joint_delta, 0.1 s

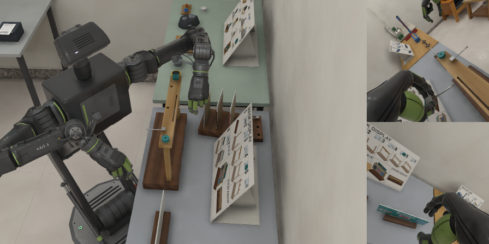R joints 121 59 -94 131 86 -68 50, 401 -139 338, 8 4 -100, 88 46 9, 40, tips 15 19 124, 23 75 125, 6 74 125, -10 40 66, -22 40 59. L joints 98 85 -69 125 114 -77 -10, 342 273 328, 0 0 -100, -59 80 0, 12, tips 16 -34 123, 23 -61 125, 6 -61 125, -10 -43 56, -22 -42 51. Torso joints 392. Base. Camera 1260 -589 1508, -53 47 -71, 68 73 -4

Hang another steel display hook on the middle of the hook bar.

R499501500501499501501500t500500500i500501500m500501500r500500500l501500499 L573450445550491527590488t501492498i499505499m500504498r500500500l500500500 B500500500
